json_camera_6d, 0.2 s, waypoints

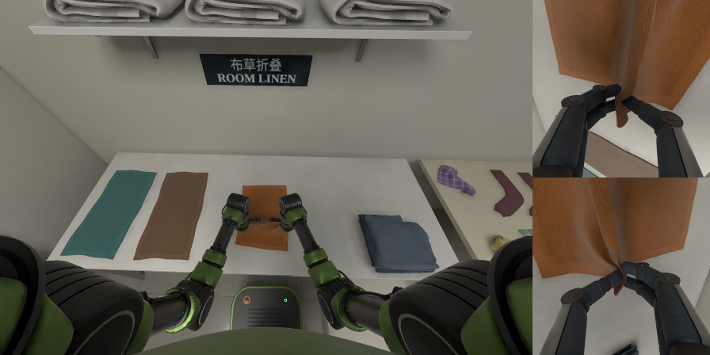R 94 217 940, 0 20 98, 0 -98 20, 0, tips 0 -6 142, 12 8 145, -12 8 144. L -109 217 940, 0 20 98, 0 98 -20, 0, tips 0 8 141, 12 -9 144, -12 -8 144. Base. Head 0 55. Camera 1802, 0 -57 -82
{"right": {"position": [0.094, 0.217, 0.940], "rotation": [-1.000, 0.000, 0.002, 0.001, -0.979, 0.203], "gripper": 0.000, "thumb": [0.000, -0.006, 0.142], "index": [0.012, 0.008, 0.145], "middle": [-0.012, 0.008, 0.144]}, "left": {"position": [-0.109, 0.217, 0.940], "rotation": [1.000, -0.001, 0.002, 0.001, 0.979, -0.203], "gripper": 0.000, "thumb": [0.000, 0.008, 0.141], "index": [0.012, -0.009, 0.144], "middle": [-0.012, -0.008, 0.144]}, "base": [0.000, 0.000, 0.000], "head": [0.001, 0.958]}

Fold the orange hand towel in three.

{"right": {"position": [0.094, 0.176, 0.931], "rotation": [-1.000, -0.001, 0.002, 0.001, -0.995, 0.096], "gripper": 0.000, "thumb": [0.000, 0.015, 0.129], "index": [0.012, -0.011, 0.135], "middle": [-0.012, -0.010, 0.135]}, "left": {"position": [-0.109, 0.176, 0.930], "rotation": [1.000, -0.001, 0.002, 0.001, 0.995, -0.097], "gripper": 0.000, "thumb": [0.000, -0.012, 0.130], "index": [0.012, 0.009, 0.136], "middle": [-0.012, 0.009, 0.135]}, "base": [0.000, 0.000, 0.000], "head": [-0.002, 0.958]}
